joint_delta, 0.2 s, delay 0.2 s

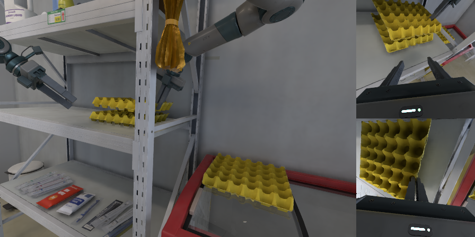R joints 107 74 -123 109 -91 44 73, 605 -422 1058, 39 27 -88, -53 -71 -46, 5. L joints 56 26 -61 99 -98 60 -1, 616 -71 1062, 6 -76 -65, -87 -36 34, 82. Torso joints 848. Camera -133 -247 1112, 93 -35 -14, -35 -94 6

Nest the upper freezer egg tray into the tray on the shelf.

R471432492471469513553501 L500500500502499500502500
